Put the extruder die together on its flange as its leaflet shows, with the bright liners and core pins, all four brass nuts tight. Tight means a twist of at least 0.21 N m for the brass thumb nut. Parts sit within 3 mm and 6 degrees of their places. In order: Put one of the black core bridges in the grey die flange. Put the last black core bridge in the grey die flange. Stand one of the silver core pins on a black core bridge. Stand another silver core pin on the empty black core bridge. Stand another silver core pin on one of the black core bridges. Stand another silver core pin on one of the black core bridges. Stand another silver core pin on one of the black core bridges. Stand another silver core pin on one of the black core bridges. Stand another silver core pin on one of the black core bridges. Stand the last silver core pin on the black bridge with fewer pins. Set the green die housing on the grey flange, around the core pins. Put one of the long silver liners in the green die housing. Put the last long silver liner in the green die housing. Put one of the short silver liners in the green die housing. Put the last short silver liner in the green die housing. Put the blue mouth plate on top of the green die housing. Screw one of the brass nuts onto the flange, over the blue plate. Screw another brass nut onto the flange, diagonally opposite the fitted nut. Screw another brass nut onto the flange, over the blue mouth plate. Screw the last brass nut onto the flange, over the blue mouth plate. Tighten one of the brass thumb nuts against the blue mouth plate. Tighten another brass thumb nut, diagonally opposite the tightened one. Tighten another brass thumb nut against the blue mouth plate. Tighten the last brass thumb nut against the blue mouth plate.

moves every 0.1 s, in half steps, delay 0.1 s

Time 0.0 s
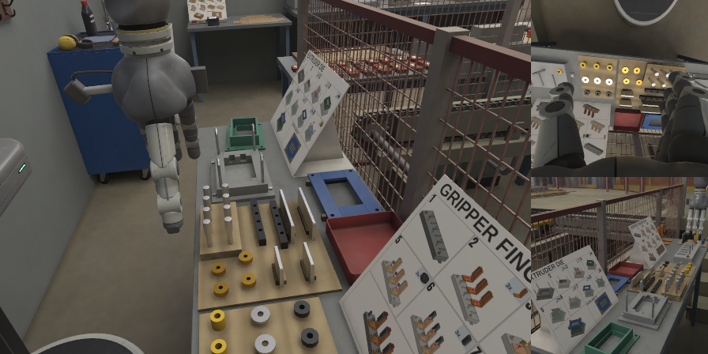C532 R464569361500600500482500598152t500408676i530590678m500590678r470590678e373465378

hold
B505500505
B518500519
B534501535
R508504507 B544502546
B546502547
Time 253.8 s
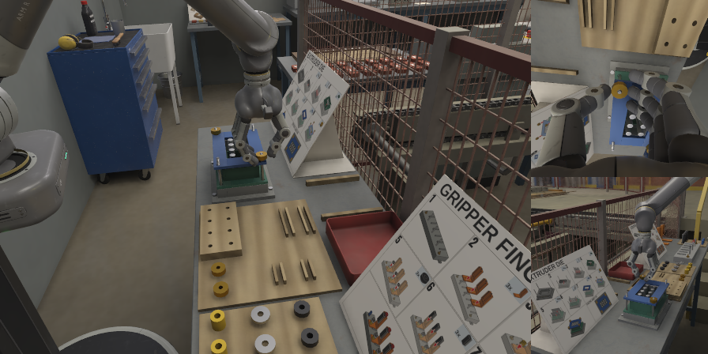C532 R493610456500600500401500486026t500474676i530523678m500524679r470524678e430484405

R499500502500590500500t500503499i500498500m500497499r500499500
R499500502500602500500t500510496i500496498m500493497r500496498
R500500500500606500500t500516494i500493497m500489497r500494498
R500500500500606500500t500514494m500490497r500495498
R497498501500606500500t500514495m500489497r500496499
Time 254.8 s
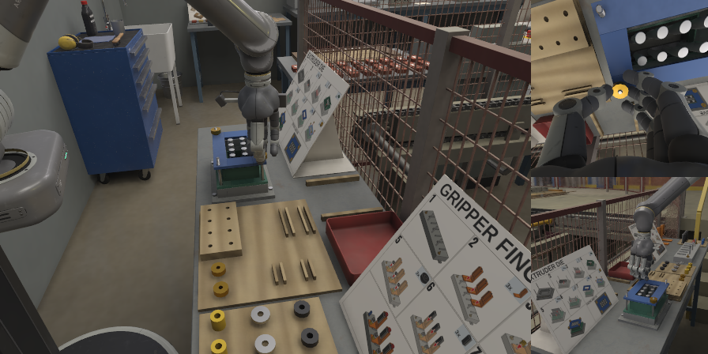C532 R493610455500600500523500597023t500477675i530514675m500523679r470516676e424481418

R501498503500610500500t500509497r500501501
R501500503500612500500t500509497i500501500m500491497r500501500
R501500503500612500500t500508497
R501500503500612500500m500492498r500501500
R501500503500610500500
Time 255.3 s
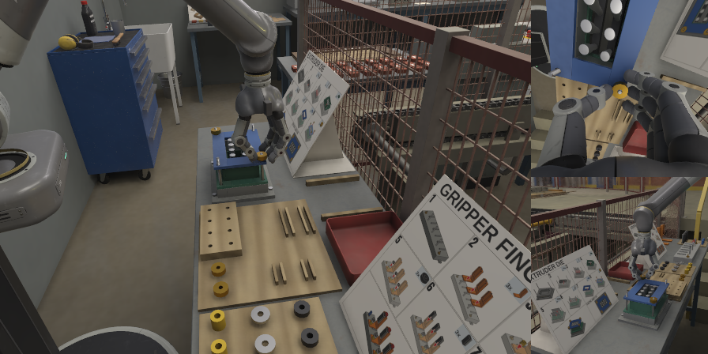C532 R493610455500600500596500527023t500476676i530515676m500523678r470517676e420481426

R502500501500610500500t500509497
R502500501500612500500
R502500501500612500500
R502500501500610500500m500491497e482510540
R503500499498610499500t500510497
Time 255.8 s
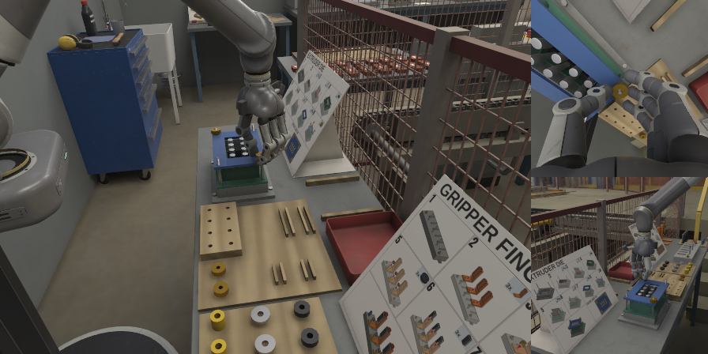C532 R493610456499600501570501428023t500477676i530516676m500523679r470517676e417482435

R503500499498610499500
R503500499500612500500
R501500498500616500500
R501500498500618500500
R499500497500616500500t500508497
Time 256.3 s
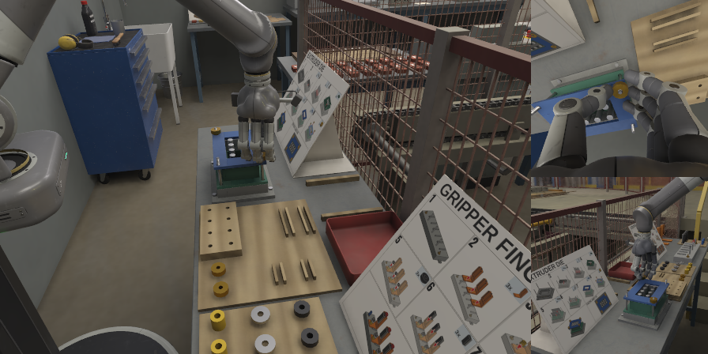C532 R493610456500600500469500405023t500477676i530516676m500524678r470518676e412486446

R499500497500616500500
R499500497500616500500
R499500497497616501500
R498500499499616502500
R498500499500582500500
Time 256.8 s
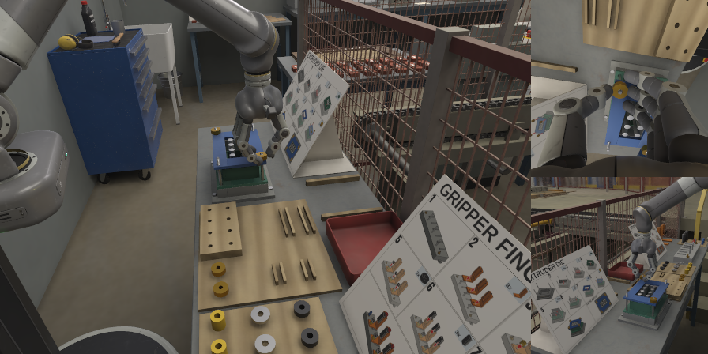C532 R494610456500600500401500486023t500477676i530516676m500523678r470518676e407493459

R498500499500534500500
hold
hold
R498500499500490500500t500505498m500494498
R498500499500478500500t500501500m500499500
